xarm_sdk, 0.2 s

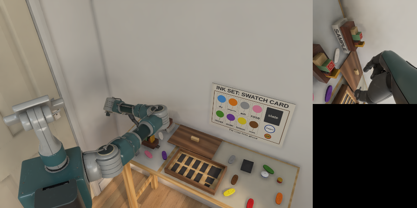R 501 -404 180, -54 -44 -72, 65 -76 -2, 29, tips 15 17 125, 15 77 126, 7 44 74, -10 40 66, -21 39 59. Base. Camera -611 -182 1177, 76 -21 -61, -31 -95 -6
arm.set_servo_cartesian([501.5, -403.8, 180.2, -178.0, 44.3, 42.3])
arm.set_gripper_position(256)
arm.move_thumb(14.9, 16.6, 124.6)
arm.move_index(15.1, 77.3, 126.0)
arm.move_middle(6.5, 43.7, 73.8)
arm.move_ring(-9.7, 40.0, 65.6)
arm.move_little(-21.1, 39.3, 59.3)
base.move(0.0, 0.0, 0.0)

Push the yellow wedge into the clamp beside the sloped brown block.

finish()
